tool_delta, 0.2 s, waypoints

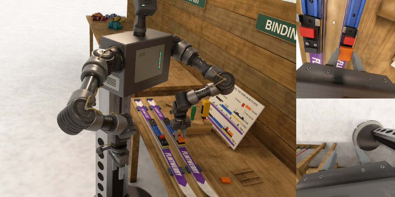R -70 883 1025, 0 100 0, -50 0 86, 58. L 262 928 1415, 13 99 4, 95 -14 28, 38. Base. Camera 1836, 3 44 90, 100 -8 0

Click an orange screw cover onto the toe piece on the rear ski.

R499500500500500500500 L502501503504500500490 B500500500
